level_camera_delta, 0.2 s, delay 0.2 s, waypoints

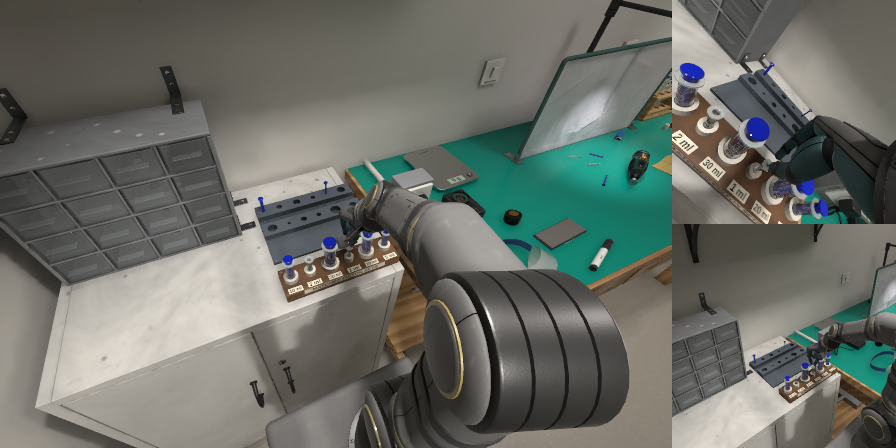R 30 517 452, 0 100 0, -40 0 92, 0, tips 13 30 104, 13 49 105, 6 37 61. Base. Head -24 46. Camera 603, 0 72 70, 100 0 0

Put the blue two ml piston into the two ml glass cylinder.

R499498501500500500502t500497500i500503500m500500501 B501500500 E503497
